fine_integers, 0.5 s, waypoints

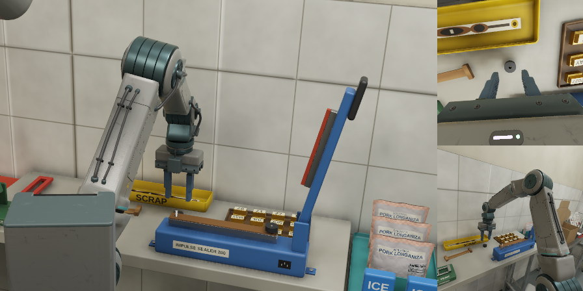R 537 -201 908, 0 0 -100, -38 -93 0, 43. Base. Camera -885 -93 1602, 92 -13 -36, -12 -99 5
53678,-20110,90820,30784,-6028,-7,4280,0,0,0

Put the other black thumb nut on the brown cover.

53605,-20098,85711,30823,-5768,-44,4280,0,0,-3
